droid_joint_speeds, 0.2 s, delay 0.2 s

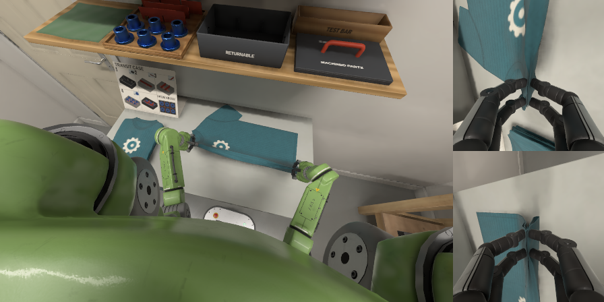R joints 16 -41 52 86 162 87 -42, 442 -269 119, 42 0 -91, -91 1 -42, 1, tips 18 -10 145, 18 7 143, -18 8 144, -18 -9 145. L joints 28 -25 30 98 41 -97 2, 443 329 121, 43 0 -90, -90 0 -43, 2, tips 18 9 144, 18 -9 144, -18 -11 145, -18 8 144. Torso joints 841. Base. Camera 92 17 867, 43 12 -90, 27 -96 0

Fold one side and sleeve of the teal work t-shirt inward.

[0.00, 0.01, 0.01, 0.00, -0.01, 0.02, -0.01, 1.00, 0.000, 0.000, 0.000, 0.000, 0.000, 0.000, 0.000, 0.000, 0.000, 0.000, 0.000, 0.000, -0.01, 0.00, 0.01, 0.00, 0.00, 0.00, 0.01, 1.00, 0.000, 0.000, 0.000, 0.000, 0.000, 0.000, 0.000, 0.000, 0.000, 0.000, 0.000, 0.000, 0.000, 0.000, 0.000, 0.00]
